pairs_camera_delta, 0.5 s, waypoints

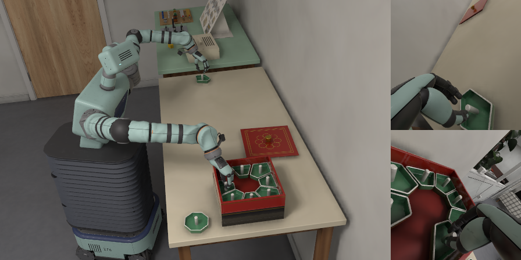R 114 196 1480, 9 79 60, 58 45 -68, 5, tips 13 29 105, 17 46 106, 3 47 105. L 37 -346 2339, 8 82 57, -88 -21 42, 22, tips 12 -22 104, 18 -57 106, 4 -57 105. Base. Camera 1924, -7 -82 -57

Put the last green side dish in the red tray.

R: position x=-1 y=+0 z=+1 rotation rx=+0.0 ry=-1.0 rz=-0.1 grip=-5 thumb thumb_x=+1 thumb_y=+7 thumb_z=-2 index index_x=+0 index_y=-4 index_z=-1 middle middle_x=+0 middle_y=-2 middle_z=-1 | L: position x=+3 y=+23 z=+13 grip=-4 thumb thumb_x=+0 thumb_y=-2 thumb_z=+0 index index_x=+0 index_y=+4 index_z=+0 middle middle_x=+0 middle_y=+3 middle_z=+0 | base forward=+0 left=+0 turn_left=+0.0
